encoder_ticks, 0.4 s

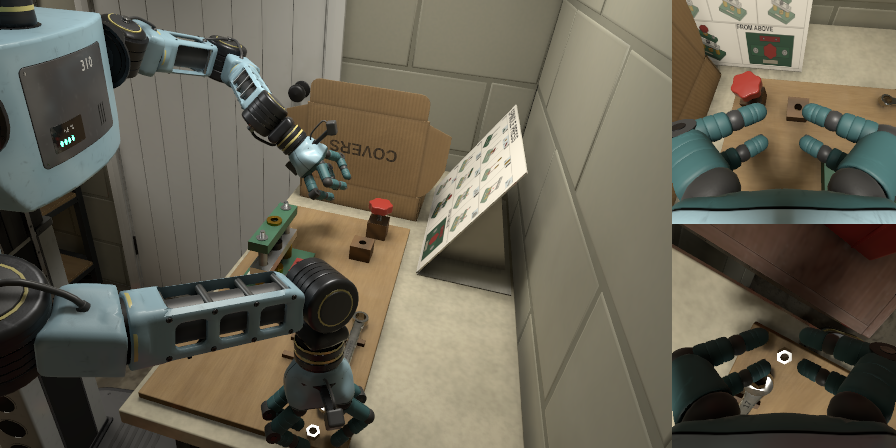R joints 67 45 -80 81 -115 84 17, 544 -294 878, 6 -16 -98, -94 -34 0, 25, tips 19 -21 108, 19 21 108, -19 21 108, -19 -21 108. L joints 64 63 -81 128 -155 64 -18, 532 192 993, 76 -7 -64, -9 -100 0, 30, tips 19 23 109, 19 -23 109, -19 -24 109, -19 24 109. Torso joints 739. Base. Camera 563 -669 1443, -4 85 -52, 99 9 7
2810,2557,1143,2965,742,3008,2242,25,19,-21,108,19,21,108,-19,21,108,-19,-21,108,2772,2768,1132,3501,287,2773,1841,30,19,23,109,19,-23,109,-19,-24,109,-19,24,109,739,0,0,2048

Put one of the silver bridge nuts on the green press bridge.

2792,2545,1134,2943,730,2983,2241,26,19,-21,109,19,22,110,-19,22,110,-19,-22,109,2772,2768,1132,3501,287,2773,1841,29,19,22,109,19,-23,109,-19,-23,109,-19,23,109,739,0,0,2048
